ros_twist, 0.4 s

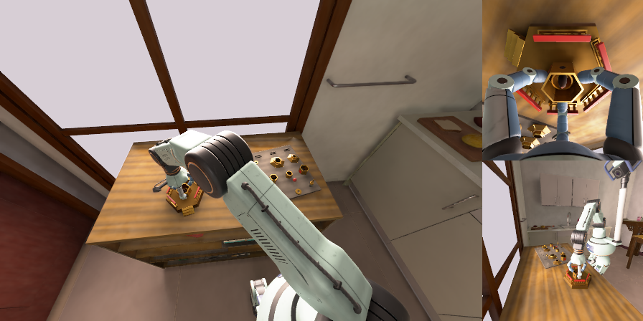R 454 431 46, -3 -1 -100, 97 23 -3, 50, tips 0 -34 140, 29 16 136, -28 16 136. Base. Head -6 50. Camera 46 202 715, 64 -7 -77, -11 -99 0

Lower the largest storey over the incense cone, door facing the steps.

twist: {linear: {x: 0.002, y: 0.000, z: 0.007}, angular: {x: 0.00, y: 0.00, z: 0.00}}
gripper: {position: 0.055}
thumb: {thumb_x: 0.000, thumb_y: -0.033, thumb_z: 0.018}
index: {index_x: 0.032, index_y: 0.018, index_z: 0.019}
middle: {middle_x: -0.026, middle_y: 0.017, middle_z: 0.018}
cmd_vel: {linear: {x: 0.000, y: 0.000}, angular: {z: 0.000}}
head: {pan: 0.00, tilt: 0.00}
